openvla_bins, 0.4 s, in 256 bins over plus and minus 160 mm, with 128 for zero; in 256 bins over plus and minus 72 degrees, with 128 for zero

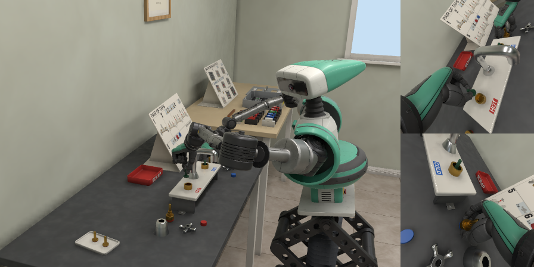R 42 153 1978, -2 94 33, -89 13 -43, 22, tips 15 28 124, 24 65 125, 6 64 126, -10 43 56, -22 42 51. L -52 138 1629, -3 94 35, 54 31 -78, 0, tips 15 -39 124, 16 -59 125, 7 -44 67, -10 -41 60, -22 -40 55. Base. Camera 812, 2 -94 -33

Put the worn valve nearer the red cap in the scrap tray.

128 128 128 128 128 128 19 128 128 128 128 128 128 128 128 128 128 128 128 128 128 128 83 106 180 137 120 132 0 128 128 128 128 128 128 128 128 128 128 128 128 128 128 128 128 128 128
